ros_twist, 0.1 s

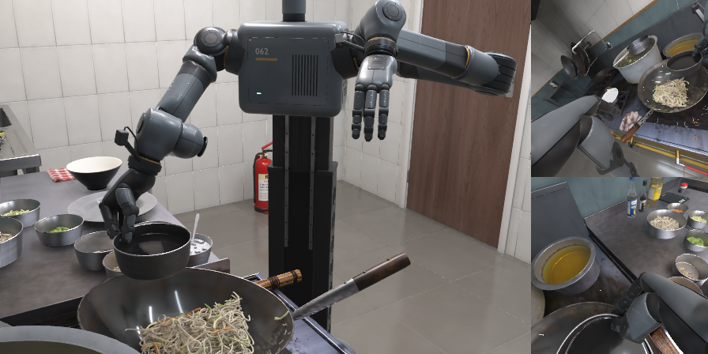R 708 -187 207, 58 31 -75, -15 -87 -47, 0, tips 15 34 123, 23 46 123, 6 51 126, -13 49 121. L 481 237 398, 0 0 -100, -100 0 0, 96, tips 17 13 122, 29 -106 123, 6 -107 125, -18 -107 121. Camera 1516 314 636, -91 -25 -32, -26 97 -1

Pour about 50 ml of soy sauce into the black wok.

right_twist: {linear: {x: 0.037, y: 0.134, z: -0.057}, angular: {x: 0.00, y: -0.02, z: 0.06}}
right_gripper: {position: 0.000}
right_thumb: {thumb_x: 0.000, thumb_y: 0.000, thumb_z: 0.000}
right_index: {index_x: 0.000, index_y: 0.000, index_z: 0.000}
right_middle: {middle_x: 0.000, middle_y: 0.000, middle_z: 0.000}
right_ring: {ring_x: 0.000, ring_y: 0.000, ring_z: 0.000}
left_twist: {linear: {x: 0.000, y: 0.000, z: 0.000}, angular: {x: 0.00, y: 0.00, z: 0.00}}
left_gripper: {position: 0.096}
left_thumb: {thumb_x: 0.000, thumb_y: 0.000, thumb_z: 0.000}
left_index: {index_x: 0.000, index_y: 0.000, index_z: 0.000}
left_middle: {middle_x: 0.000, middle_y: 0.000, middle_z: 0.000}
left_ring: {ring_x: 0.000, ring_y: 0.000, ring_z: 0.000}
